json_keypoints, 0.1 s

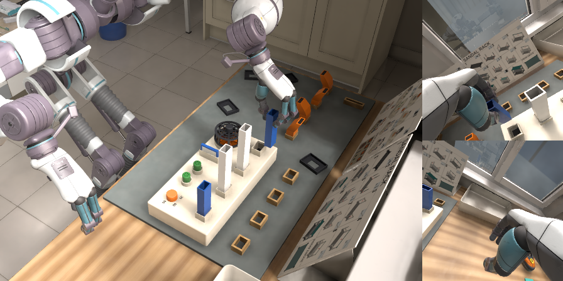R 641 -623 236, 0 0 -100, 97 -26 0, 45, tips 22 26 153, 30 90 155, 6 91 155. L 831 -67 222, 1 -1 -100, -100 0 -1, 17, tips 21 -38 153, 33 -75 154, 8 -75 154. Base. Camera 1240 -1025 1077, -40 62 -68, 83 55 1
{"right": {"points": [641.4, -623.1, 355.7, 609.7, -615.1, 235.8, 672.1, -631.7, 235.6], "thumb": [21.6, 25.5, 152.8], "index": [29.6, 90.4, 154.5], "middle": [6.1, 90.5, 154.8]}, "left": {"points": [830.3, -66.7, 341.8, 813.0, -67.2, 221.7, 849.6, -67.4, 222.0], "thumb": [20.9, -37.9, 152.6], "index": [33.1, -74.5, 154.4], "middle": [8.3, -75.4, 153.7]}, "base": [0.0, 0.0, 0.000]}

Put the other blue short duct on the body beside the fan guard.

{"right": {"points": [641.8, -623.0, 355.4, 610.1, -615.1, 235.6, 672.5, -631.6, 235.3], "thumb": [21.4, 25.7, 152.9], "index": [29.7, 90.2, 154.5]}, "left": {"points": [802.8, -68.2, 335.8, 791.9, -68.2, 215.8, 813.8, -68.3, 215.8], "thumb": [23.4, -57.5, 146.3], "index": [31.5, -63.9, 150.6], "middle": [7.8, -66.7, 150.0]}, "base": [0.0, 0.2, 0.000]}
